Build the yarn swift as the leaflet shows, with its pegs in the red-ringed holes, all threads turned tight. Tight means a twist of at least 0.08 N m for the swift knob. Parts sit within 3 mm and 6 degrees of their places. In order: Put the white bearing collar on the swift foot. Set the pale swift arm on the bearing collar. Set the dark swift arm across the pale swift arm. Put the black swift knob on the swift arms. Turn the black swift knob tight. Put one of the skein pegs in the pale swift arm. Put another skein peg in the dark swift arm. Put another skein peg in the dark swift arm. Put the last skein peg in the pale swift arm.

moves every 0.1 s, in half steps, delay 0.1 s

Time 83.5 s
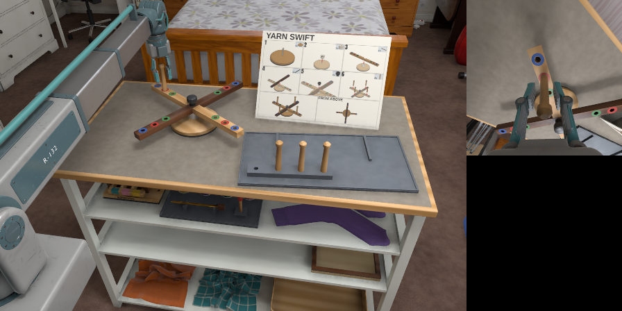C539 R432663570500600500587500549039e427607546

hold
R500498500
R504492495
R513484488
R534478464
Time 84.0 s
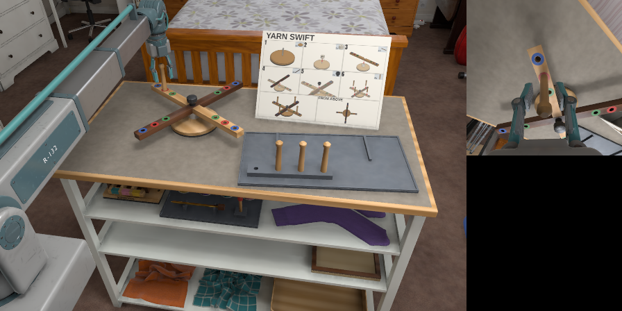C539 R432662569500600500587500549042e427607545

R557478441
R577482418
R588488405
R594494399
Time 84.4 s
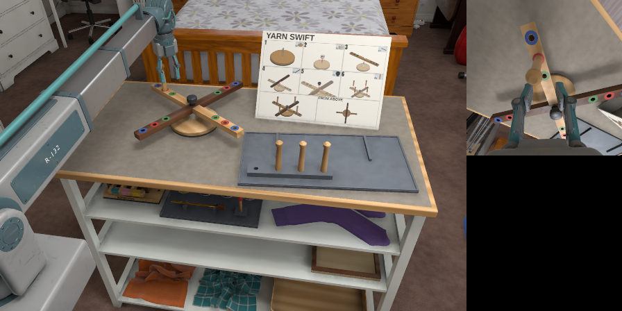C539 R441659560500600500587500549042e433604538

R596496395
R599498395
R599498395
R598496397
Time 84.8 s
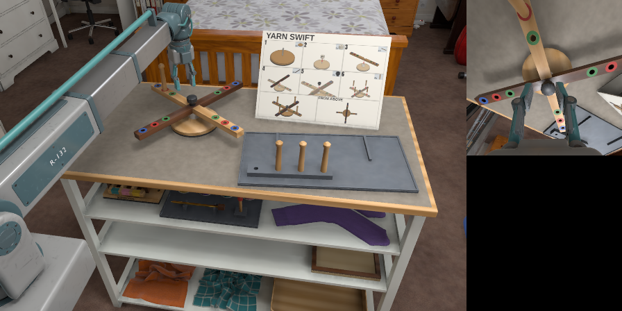C539 R456658544500600500587500549042e446604522

R598496397
R598496394
R598498394
R598496394
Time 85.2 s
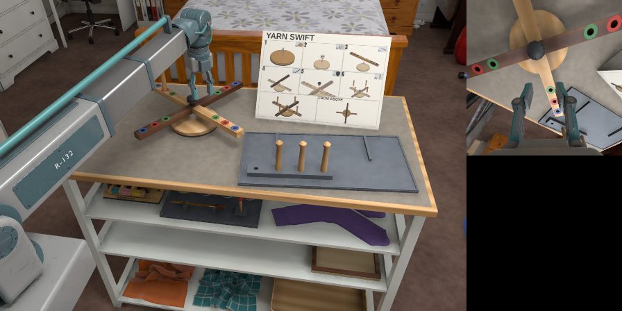C539 R472657527500600500587500549042e459603507

R599496395
R599496395
R599496395
R598496394
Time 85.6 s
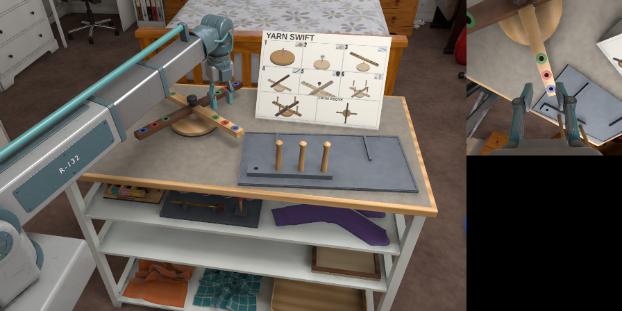C539 R488657510500600500587500549042e473603491

R596498396
R596498395
R596498396
R599496395
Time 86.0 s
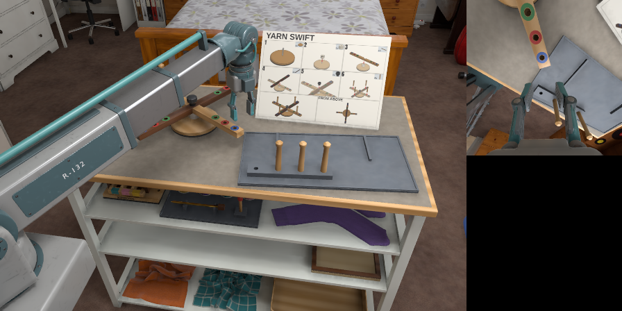C539 R503656494500600500587500549042e486602477

R599496395
R594496401
R584498409
R566498427
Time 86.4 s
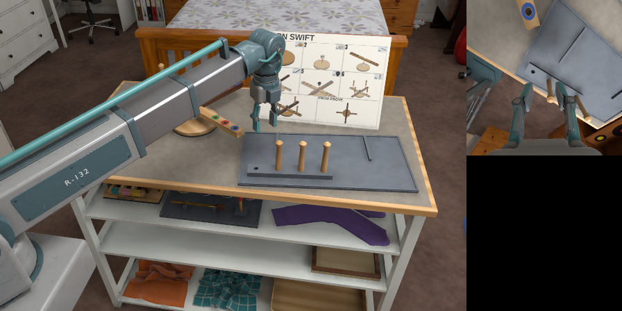C539 R519656477500600500587500549042e499602462

R547500449
R528500471
hold
hold
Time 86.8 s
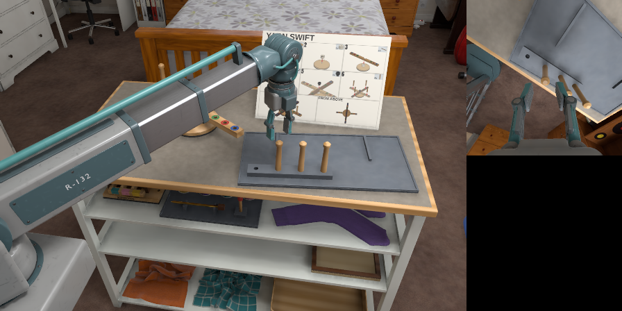C539 R526656469500600500587500549042e507602454

hold
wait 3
R499512502
R500526503
R500550503
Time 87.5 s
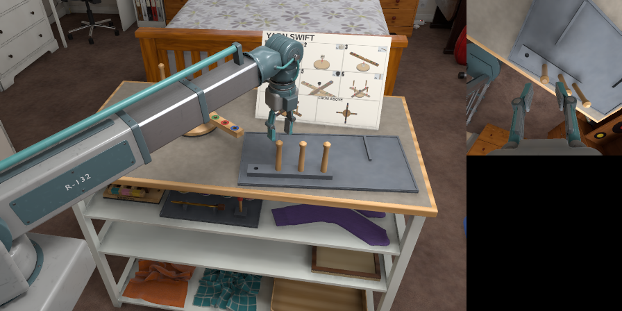C539 R527656469500600500587500549042e507602454

R502568504
R500580503
R500584503
R500572500
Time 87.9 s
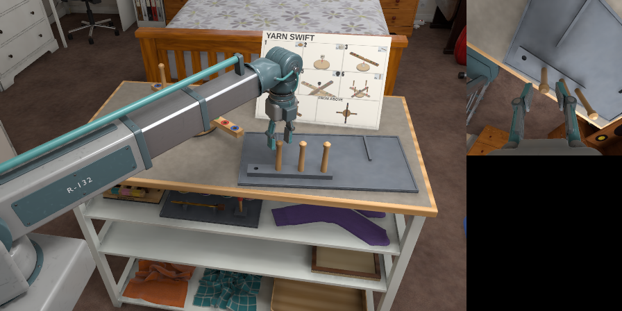C539 R527665469500600500587500549042e507610454

R500554500500500500460
R500534500500500500460
R500518500500500500460
hold
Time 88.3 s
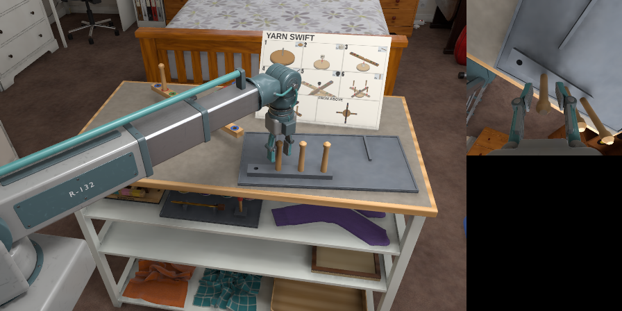C539 R527675469500600500587500549041e507619454

R500504500500500500468
hold
hold
hold
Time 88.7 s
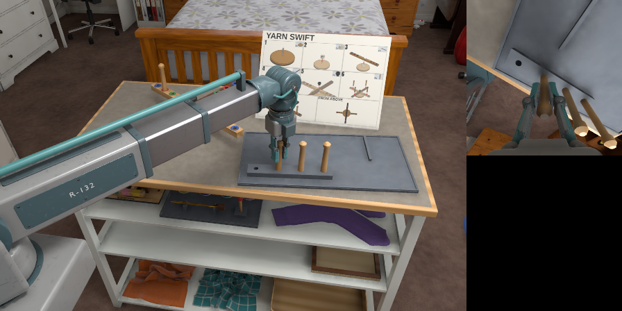C539 R527676470500600500587500549015e507619454

hold
hold
R500490500
R500472500
R499442502
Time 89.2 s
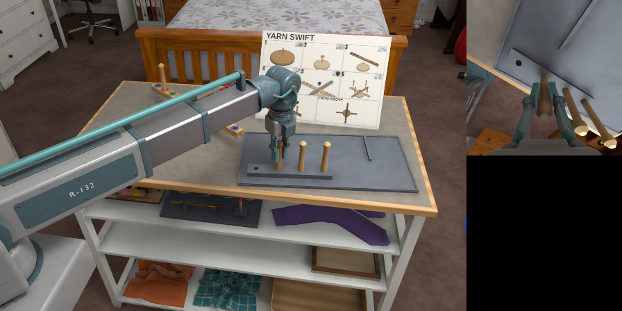C539 R527676469500600500587500549014e507619454

R490418505
R456422520
R419440535
R389462549
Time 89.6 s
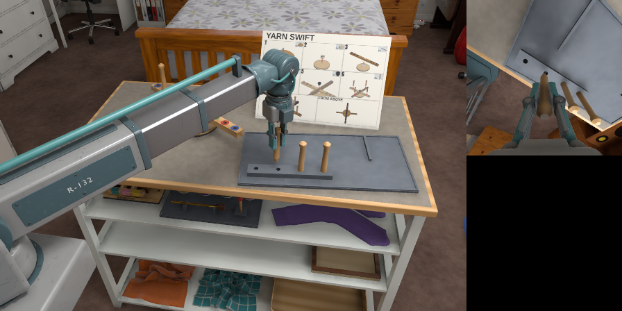C539 R524664471500600500587500549014e506610455

R376474554
R372482556
R369486556
R368486557
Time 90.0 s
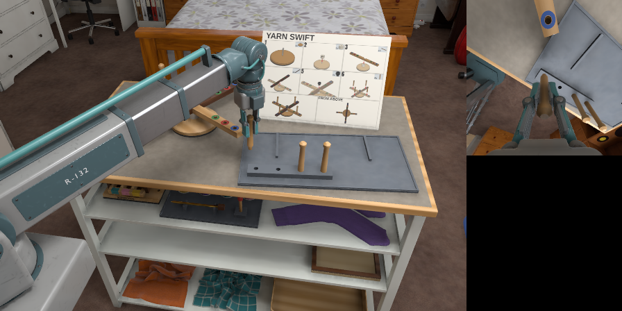C539 R504660480500600499587500549014e489606461

R368486557
R368484557
R369484559
R369486559
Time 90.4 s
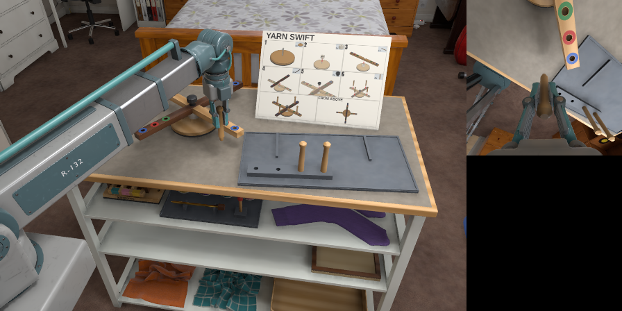C539 R483658489500600499587500549014e470604469

R369486559
R368486557
R368486557
R368486557
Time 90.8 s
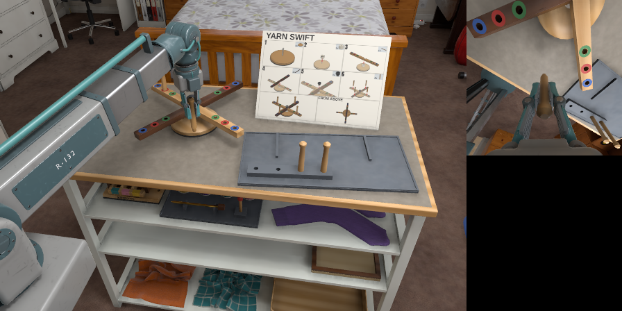C539 R462655498500600499587500549014e452602476

R371486557
R376486554
R386486549
R411490539
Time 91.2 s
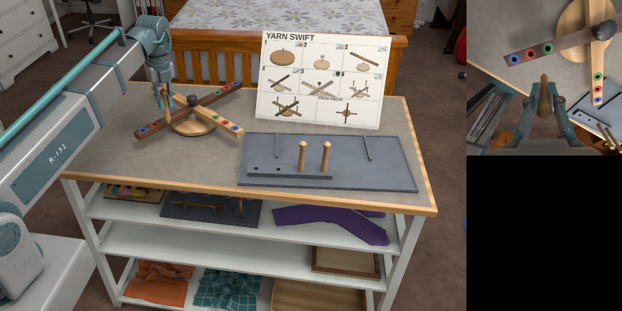C539 R442653507500600499587500549014e435600484

R435492529
R464496517
R482498508
hold
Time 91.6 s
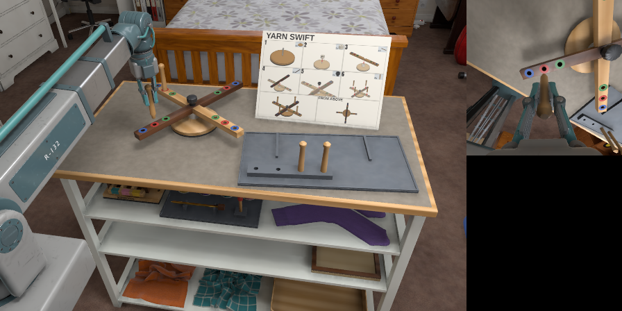C539 R432652512500600500587500549014e425599488

hold
hold
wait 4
R500510503
R500520506
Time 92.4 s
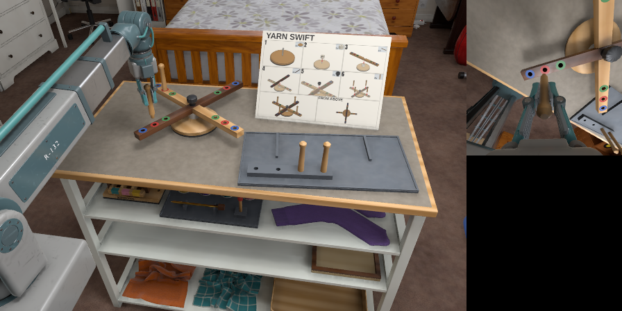C539 R431652512500600500587500549014e424599489

R500532506
R500540506501500498500
R500542503503500497500
R497540500504500495500
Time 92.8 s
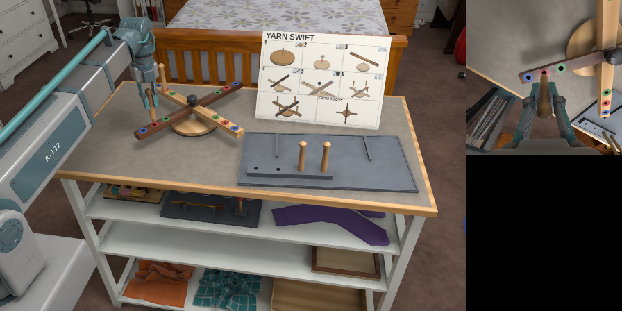C539 R431657513500600500587500549014e424602489

R497536497507500495500
R495532496508500494500
R497530497
R498528499
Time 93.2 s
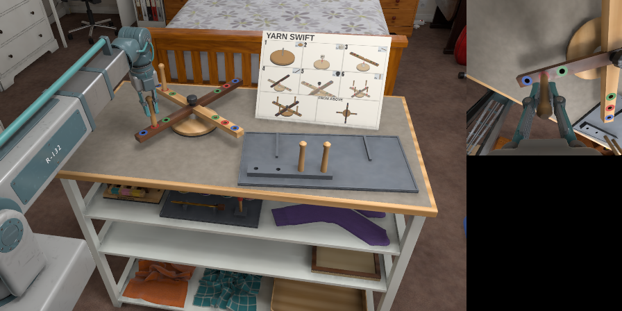C539 R431663513503600503587496549014e423608487

R500520500
hold
hold
hold
R503498503497500503500
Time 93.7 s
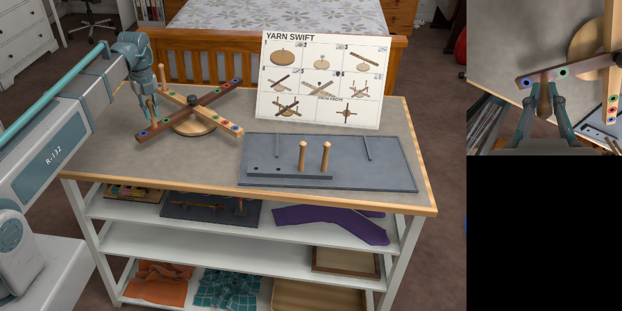C539 R431665512504600504587495549014e422610486

R505488504495500506500
R505486504493500508500
R503486505493500505527
R502490504
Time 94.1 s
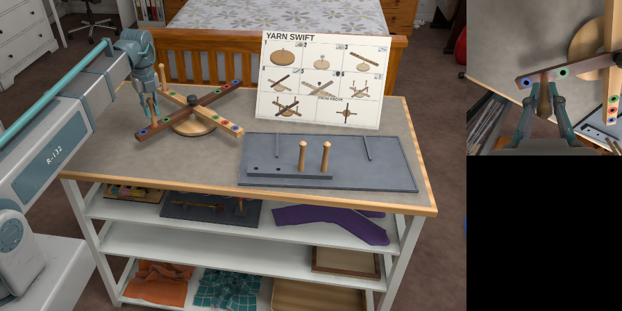C539 R431663513501600501587498549014e423609488

R500494503499500502500
hold
hold
hold
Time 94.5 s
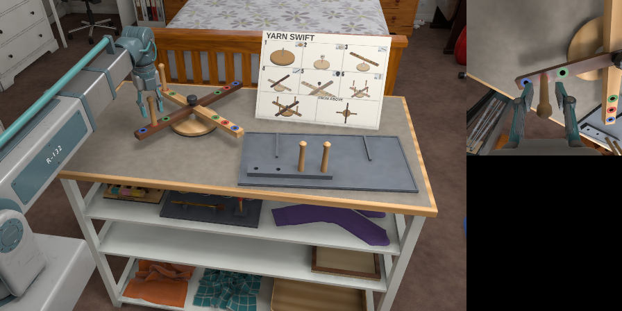C539 R431662513500600500587500549042e424608489

R501498498
R505492494
R514484483
R534478461
R556478435
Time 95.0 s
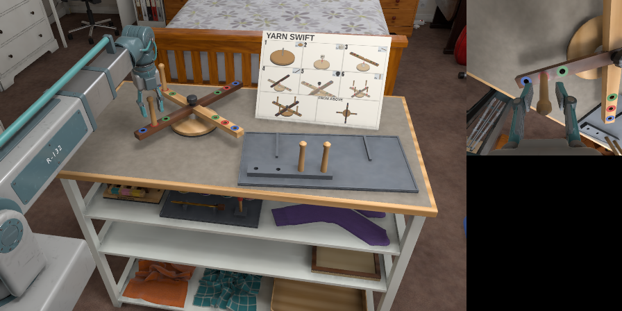C539 R432661512500600500587500549042e425607488

R576484412
R588488399
R593494393
R596496390
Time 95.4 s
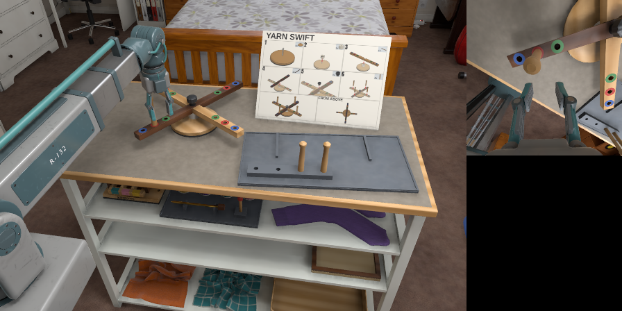C539 R442658501500600501587500549042e433605477

R596496390
R599496390
R603496396
R611498403
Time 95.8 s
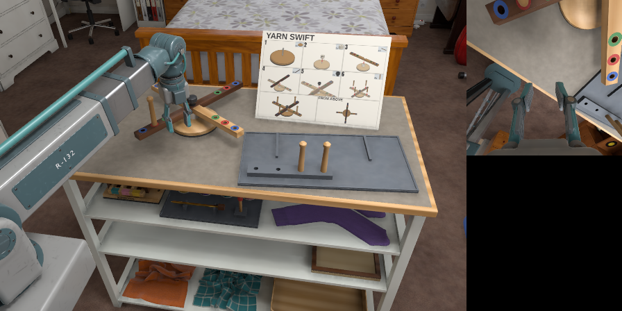C539 R458658483499600501587500549042e446604461

R619498418
R627496430
R635496448
R641496463
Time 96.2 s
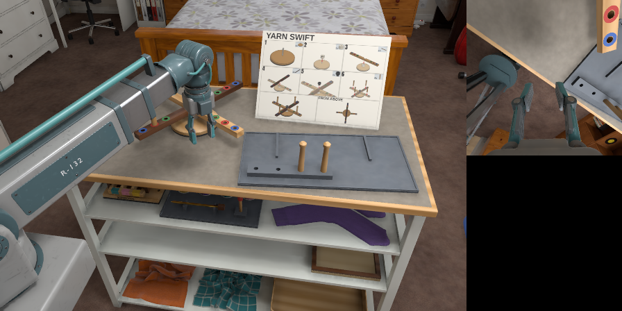C539 R476657469499600501587500549042e461604450

R645496480
R647496493
R648496501
R648498507
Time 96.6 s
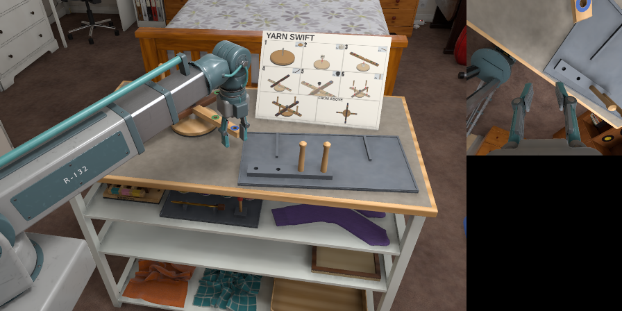C539 R499656464499600501587500549042e481603447

R648498510
R647498508
R641498509
R628498508
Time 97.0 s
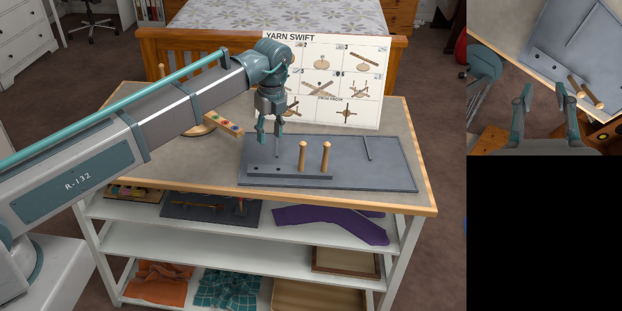C539 R522656466500600500587500549042e503602450

R603498507
R573498505
R543498503
hold
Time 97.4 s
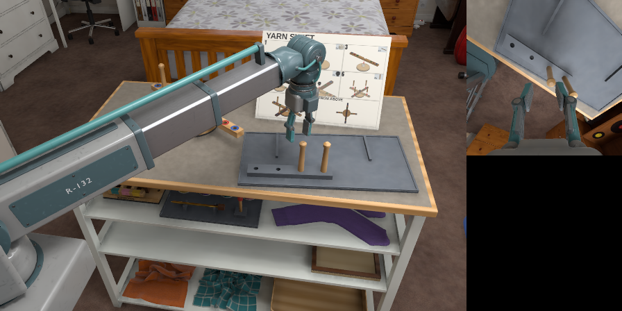C539 R540656467500600500587500549042e520602453

hold
hold
hold
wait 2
R499512502
